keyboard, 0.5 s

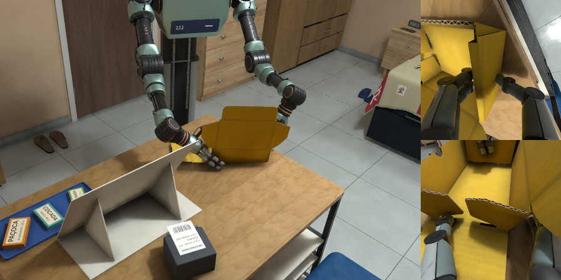R 74 933 1293, 74 61 27, 35 -1 -94, 126, tips 0 -76 145, 12 75 146, -12 75 146. L 280 920 1369, -44 86 -25, 88 47 10, 18, tips 0 15 142, 12 -20 146, -12 -20 146. Base. Camera 955, 4 56 83, 100 -7 0

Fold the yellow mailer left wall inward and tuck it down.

L> a4 f3 i3 q2 l12 x15 thumb 0 9 7 index 0 -5 2 middle 0 -5 3
